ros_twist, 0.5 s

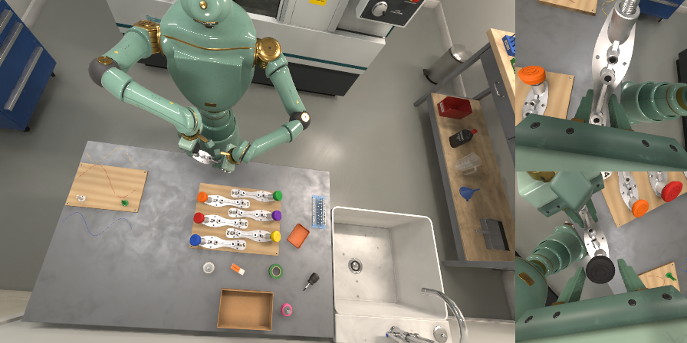R 465 -31 239, -1 0 -100, 96 -29 -1, 59. L 474 57 118, -7 -58 -81, -99 12 0, 27. Base. Camera 887 110 1151, -35 12 -93, -3 99 14

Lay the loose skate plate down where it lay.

right_twist: {linear: {x: -0.001, y: 0.001, z: 0.000}, angular: {x: -0.01, y: -0.01, z: -2.06}}
right_gripper: {position: 0.059}
left_twist: {linear: {x: 0.000, y: 0.000, z: 0.000}, angular: {x: 0.00, y: 0.00, z: 0.00}}
left_gripper: {position: 0.000}
cmd_vel: {linear: {x: 0.000, y: 0.000}, angular: {z: 0.000}}
